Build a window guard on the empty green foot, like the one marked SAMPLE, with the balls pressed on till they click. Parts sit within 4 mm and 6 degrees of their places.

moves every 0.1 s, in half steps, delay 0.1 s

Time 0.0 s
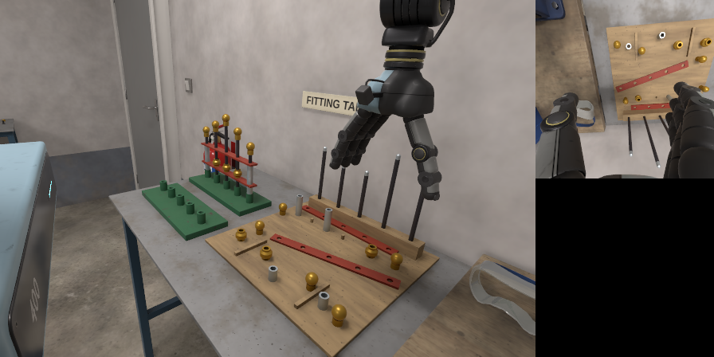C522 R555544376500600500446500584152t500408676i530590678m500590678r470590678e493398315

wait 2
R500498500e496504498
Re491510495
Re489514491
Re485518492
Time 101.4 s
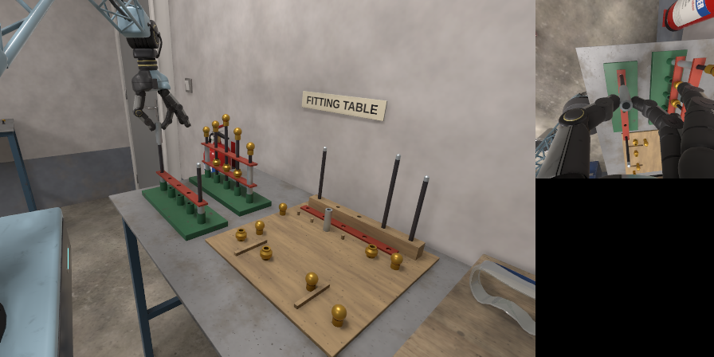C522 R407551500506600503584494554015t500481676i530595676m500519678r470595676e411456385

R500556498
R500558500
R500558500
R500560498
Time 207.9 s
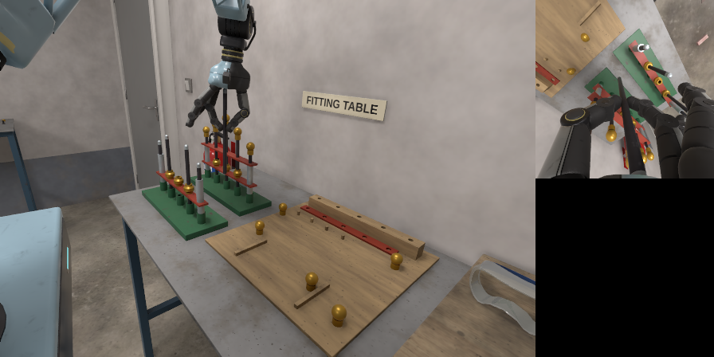C522 R467542465488599500401488503005t500484675i530596676m500512677r470606672e468432357

R391492530500486500500
R391496530500486500500
R395504529500486500500
R406514526500488502500
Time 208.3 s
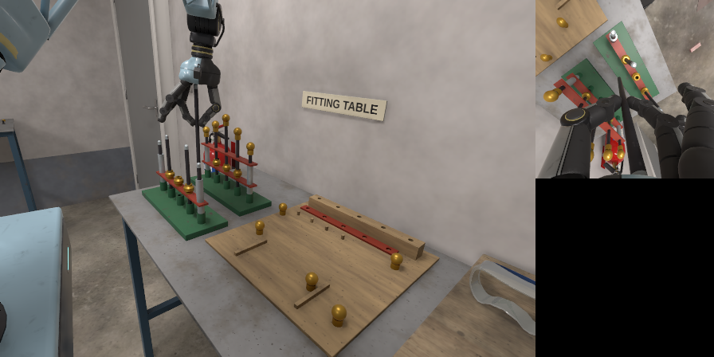C522 R445540471488599499401488493005t500484675i530596676m500512677r470606672e460434363

R434526519502492502500
R461526512502496500500
R484518502
hold
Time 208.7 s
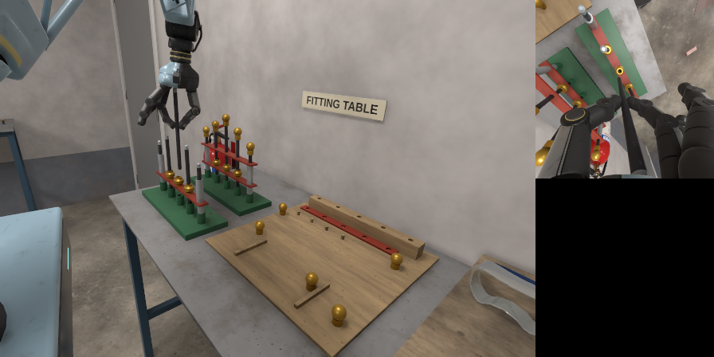C522 R430545476488599498402488486005t500484675i530596676m500512677r470606672e454438369

R502498500500500502500
hold
hold
hold
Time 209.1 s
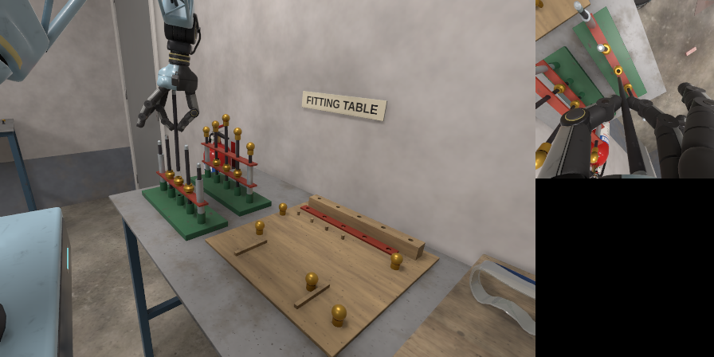C522 R430545476487599498402487486005t500484675i530596676m500512677r470606672e455439369

R500498498
hold
hold
R502502486500500498500
R503506474500500496500
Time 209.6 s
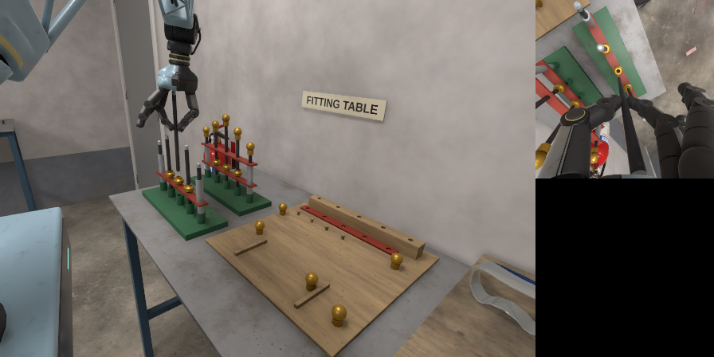C522 R430546476487599498402487486005t500484675i530596676m500512677r470606672e455438369

R503508470
R503510475502500498500
R503508488
R501502494
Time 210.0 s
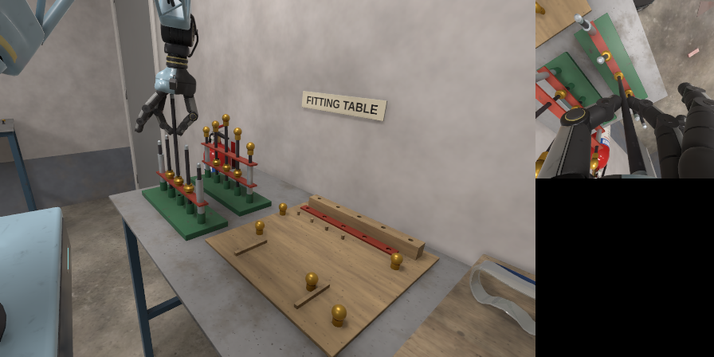C522 R430548471489599499402489486005t500484675i530595676m500512677r470606672e455435366

hold
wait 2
R500502498
R498506498
R500508498
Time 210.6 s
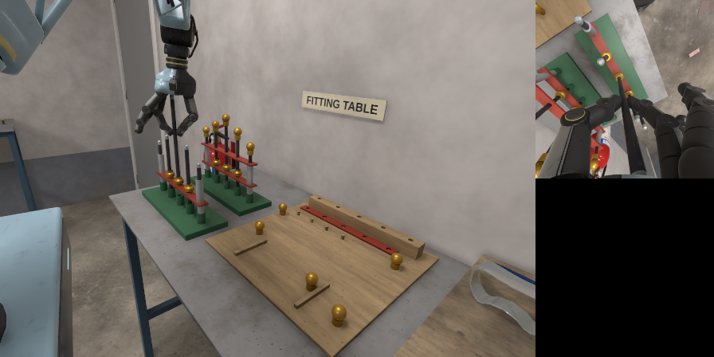C522 R430548470489599499402489486005t500484675i530596676m500512677r470606672e455435366

R500508500
hold
hold
hold
